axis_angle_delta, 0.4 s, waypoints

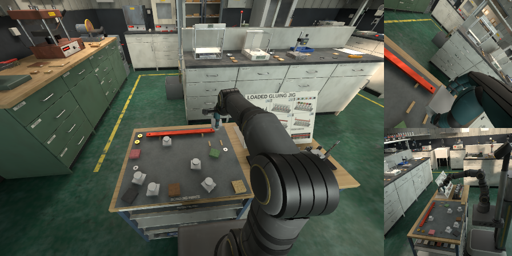R 529 -18 205, 0 0 -100, 99 -15 0, 45, tips 13 11 105, 17 68 105, 3 68 105. Base. Camera 23 150 631, 74 -8 -67, -10 -99 0

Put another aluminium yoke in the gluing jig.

position: -7.5 -14.8 1.8; rotation: 0.00 0.06 1.00 5.2; gripper: 3.1; thumb: 0.1 1.7 -0.2; index: 0.0 -1.1 -0.1; middle: 0.0 -0.7 -0.1
base: 0.0 0.0 0.0
